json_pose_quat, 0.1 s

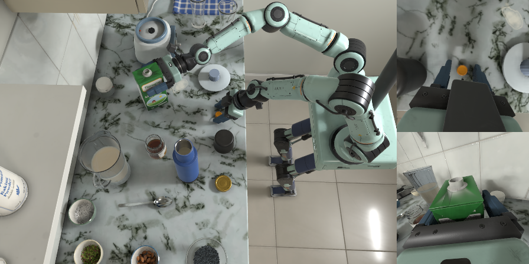R 696 -19 147, 86 50 -9, 50 -86 0, 88. L 431 30 19, 57 -4 -82, -8 -100 0, 53. Camera 459 589 1092, 4 -41 -91, -100 -4 -2
{"right": {"position": [0.696, -0.019, 0.147], "rotation": [0.178, -0.712, -0.192, -0.652], "gripper": 0.088}, "left": {"position": [0.431, 0.030, 0.019], "rotation": [0.012, 0.953, -0.038, 0.299], "gripper": 0.053}}

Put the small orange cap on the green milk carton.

{"right": {"gripper": 0.061}, "left": {"rotation": [0.012, 0.954, -0.037, 0.299], "gripper": 0.020}}
